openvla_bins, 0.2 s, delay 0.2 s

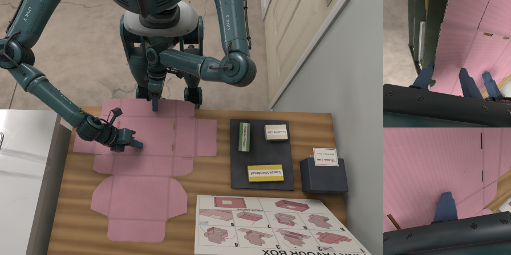R -194 65 938, 56 29 77, 82 -15 -54, 0. L -138 -93 990, -11 75 65, -4 65 -76, 52. Base. Camera 920, -3 -32 -95

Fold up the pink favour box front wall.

128 128 128 128 128 128 0 127 131 114 135 124 131 101 128 128 128
